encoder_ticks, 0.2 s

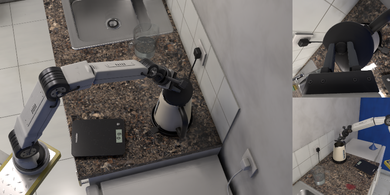R joints 34 23 91 -22 28 69, 587 -357 272, 43 -49 -76, -90 -17 -40, 23. Camera -251 -624 1591, 47 22 -85, 50 -87 5
2431,2311,3084,1797,2364,2836,23

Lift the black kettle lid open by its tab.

2473,2285,3115,1976,2297,2738,18
